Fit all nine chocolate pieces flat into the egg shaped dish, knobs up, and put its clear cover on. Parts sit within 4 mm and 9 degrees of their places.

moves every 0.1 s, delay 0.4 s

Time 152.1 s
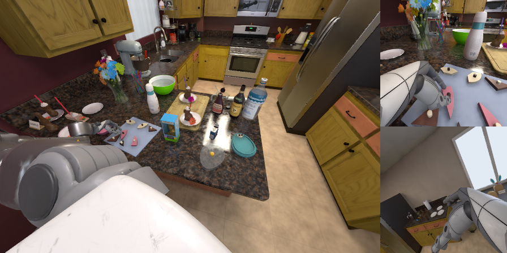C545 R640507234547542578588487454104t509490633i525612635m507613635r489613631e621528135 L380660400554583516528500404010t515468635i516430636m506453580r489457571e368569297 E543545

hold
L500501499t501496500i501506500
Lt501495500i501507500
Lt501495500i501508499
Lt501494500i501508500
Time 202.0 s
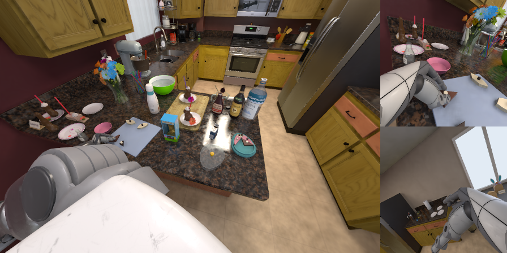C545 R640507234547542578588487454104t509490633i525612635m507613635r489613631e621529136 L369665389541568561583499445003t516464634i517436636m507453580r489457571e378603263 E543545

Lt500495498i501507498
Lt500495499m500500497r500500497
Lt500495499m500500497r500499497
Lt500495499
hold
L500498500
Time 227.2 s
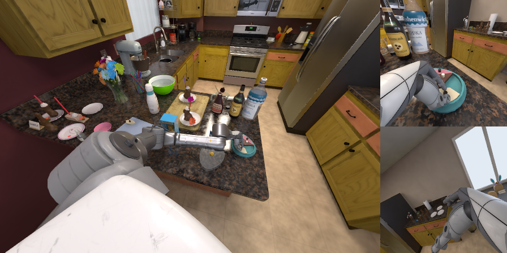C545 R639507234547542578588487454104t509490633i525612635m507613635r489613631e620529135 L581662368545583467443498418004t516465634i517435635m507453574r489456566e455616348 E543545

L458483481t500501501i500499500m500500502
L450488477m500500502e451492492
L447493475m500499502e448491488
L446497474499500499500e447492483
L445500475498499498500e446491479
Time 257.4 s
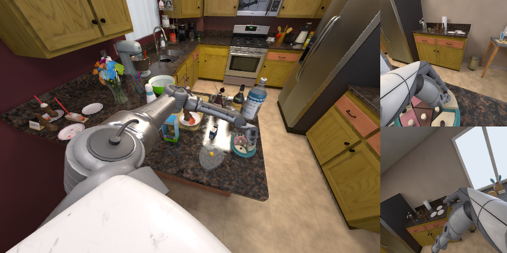C545 R639508234547542578588487454104t509490633i525612635m507613635r489613631e619529135 L596654368519583447407499464001t516463634i518439636m507453574r489455565e481576369 E543545

Lt502495498
Lt502495499
Lt502495499
Lt502495499
L498498500t502495499
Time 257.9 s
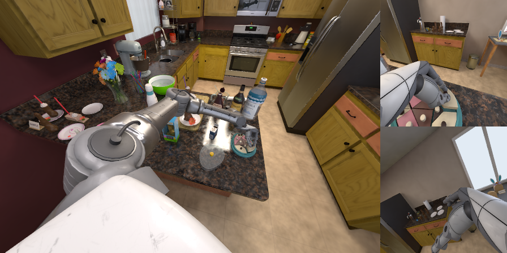C545 R639507234547542578588487454104t509490633i525612635m507613635r489613631e620529135 L596657368519583448406499465001t516463634i518439636m507453574r489455565e485579367 E543545

Lt502495499
L498499500t502495499
Lt502495499
Lt502495499
Lt502495499
Lt502495499
Lt502495499
Lt502495498
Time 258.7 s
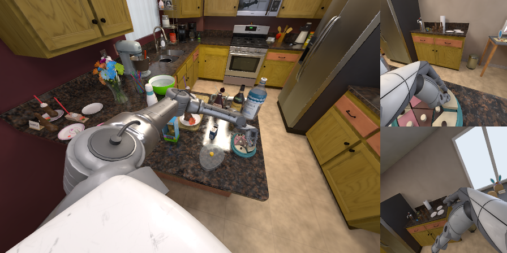C545 R639507234547542578588487454104t509490633i525612635m507613635r489613631e620529135 L596657368519583448406499465001t516463634i518439636m507453574r489455565e484579367 E543545

Lt502495498
Lt502495499
Lt502495499
L498499500499500499500t502495499
L498501500497498496500t502495499
L497503501495497494500t502495499
L496505501495497492500t502495499
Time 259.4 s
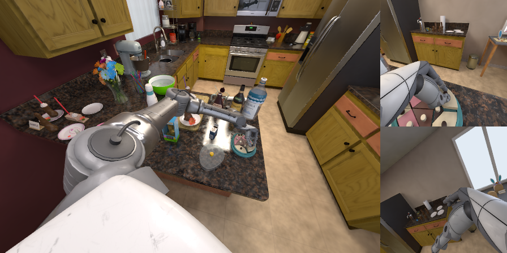C545 R639507234547542578588487454104t509490633i525612635m507613635r489613631e620529135 L596657368519583448406499465001t516463634i518439636m507453574r489455565e484579367 E543545

L496505501495497493500t502495499
L497505500497498496500t502495499
L499504500t502495499
L499503500t502495499
L499502499t502495498
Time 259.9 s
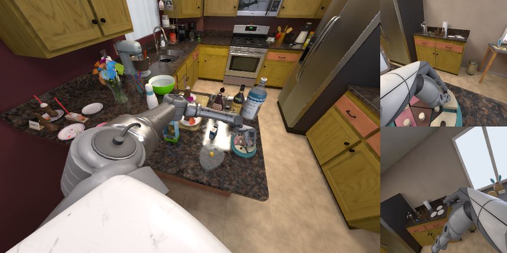C545 R639507234547542578588487454104t509490633i525612635m507613635r489613631e620529135 L596658368528578444408505461001t516463634i518439636m507453574r489455565e481585366 E543545

L498500500t502495498
L497499500t502495499
L496499501t502495499
L496499501t502495499
Lt502495499
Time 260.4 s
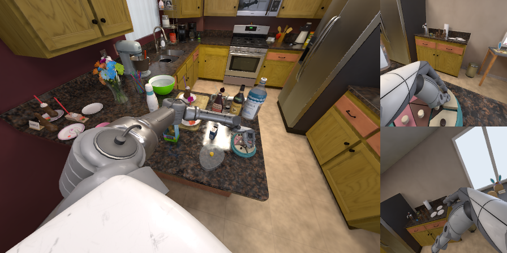C545 R639507234547542578588487454104t509490633i525612635m507613635r489613631e620529135 L596661369530576442408506460001t516463634i518439636m507453574r489455565e480589364 E543545

Lt502495499
Lt502495499
Lt502495499
Lt502495499
Lt502495499
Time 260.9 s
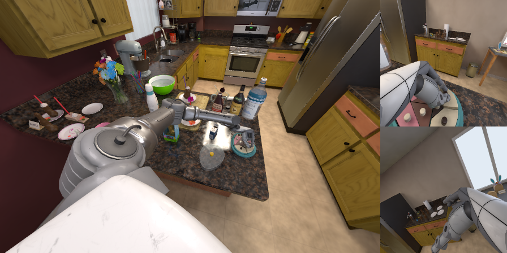C545 R639507234547542578588487454104t509490633i525612635m507613635r489613631e620529135 L595661369530576442408506460001t516463634i518439636m507453574r489455565e480590364 E543545

L499499499501500500500t502495499
L500499498504501503500t502495498
L501499497505502505500t502495498
L501499498505501504500t502495499
L500501498503500503500t502495499
L500502498503500503500t502495499e508490501
L500502498503500502500t502495499
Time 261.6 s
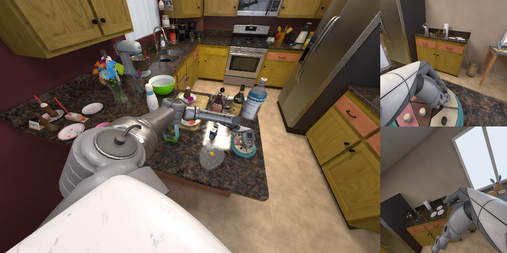C545 R639507234547542578588487454104t509490633i525612635m507613635r489613631e620529135 L595661369528578444408505461001t516463634i518439636m507453574r489455565e480588364 E543545

L499501499t502495499
L498502499500500501500t502495499
L498502500t502495499
L499501500500500500500t502495499
Lt502495499
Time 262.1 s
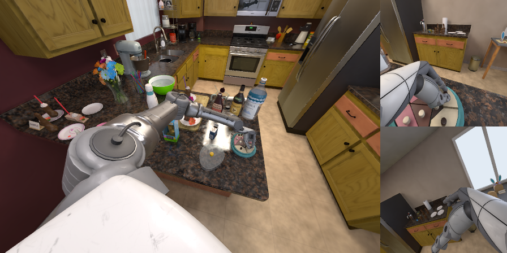C545 R639508234547542578588487454104t509490633i525612635m507613635r489613631e620529135 L596663368523583449408502462001t516463634i518439636m507453574r489455565e484583366 E543545

Lt502495498
Lt502495498
Lt502495499
Lt501497500i500504499
L498498499t500499500i500501500
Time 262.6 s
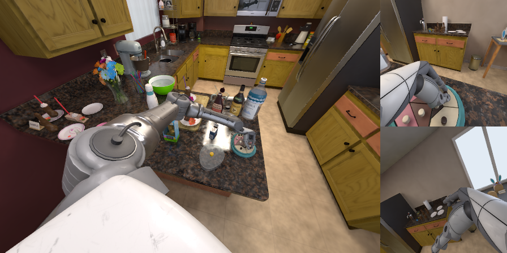C545 R639508234547542578588487454104t509490633i525612635m507613635r489613631e620529135 L596664368522583449408501462001t516463635i518439636m507453574r489455565e484583365 E543545

Lt500500499i500499500
L498497499t500501500
L499496499t500501500i500499500
L499496500t500501500i500499500
L498496500t499504500i499495500m500500501r500500501
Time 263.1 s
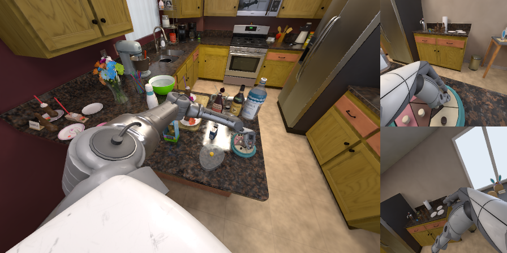C545 R639508234547542578588487454104t509490633i525612635m507613635r489613631e620529135 L596664368522583449408501462001t516463635i517439637m507453574r489455565e484583366 E543545

L498493500t499506500i499492499m500500502r500501504
L497487499m500501504r500501505
L494480497t500501500m500501504
L489476496500499500500i500499500m500500502r500500502
L481474495500496500500t500502500i500497500m500499502e483468512
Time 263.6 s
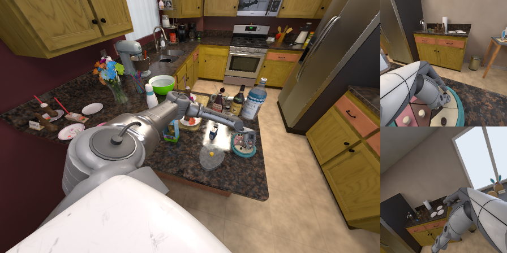C545 R639508234547542578588487454104t509490633i525612635m507613635r489613631e620529135 L596662368522583449408501462004t516466634i517437636m507453574r489455565e484582366 E543545

L475478492500493500500t499506500i500493500m500499502r500500501e473476510
L475484490499490500500t498510500i499490500e464501504
L477491487498488500500t499507500
L477494489499485499500
L475495492500482499500i500499500
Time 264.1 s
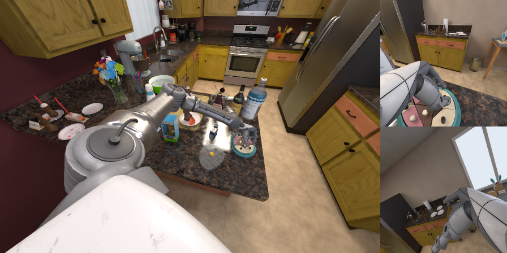C545 R639508234547542578588487454104t509490633i525612635m507613635r489613631e620529135 L592653367523583450409501460012t515469634i517430636m507453578r489456570e478572370 E543545

L474497493500480499500
L476498492499480500500
L477500492499480500500
L478501492499480500500
L478501492500479500500
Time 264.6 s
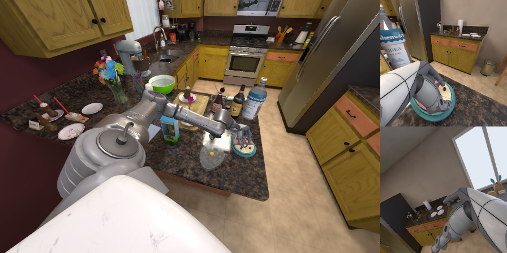C545 R639507234546542578588487454104t509490633i525612635m507613635r489613631e620529135 L581647363534583457420501439026t514478634i516420636m507453580r489457571e456584367 E543545

L479501492500479500500
L479501493500479500500
L479501493500480500500e493523480
L479501492500480500500e496521481
L480501492499480500500
